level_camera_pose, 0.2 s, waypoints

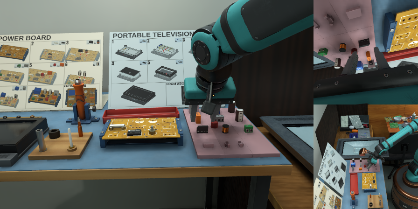R 116 235 573, 0 86 50, -100 0 0, 42. Camera 283, -1 33 94, 100 2 0
R529559393500586550400500500042

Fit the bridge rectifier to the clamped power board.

R529562393500586550400500500042
